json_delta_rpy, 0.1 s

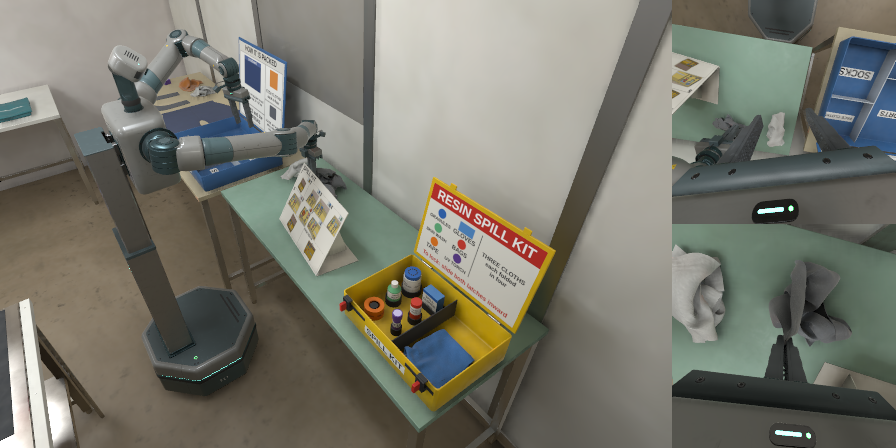R 739 -87 952, 1 0 -100, 5 -100 0, 3. L 519 130 1223, 9 -4 -100, -28 96 -6, 80. Base. Camera -166 -1659 2094, 43 65 -63, 82 -57 -4

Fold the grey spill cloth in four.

{"right": {"position": {"x": -1.1, "y": 0.3, "z": 10.9}, "grip": 0.05}, "left": {"position": {"x": -0.5, "y": 0.4, "z": -0.9}, "rotation": {"roll": -0.5, "pitch": 1.8, "yaw": 3.4}}}
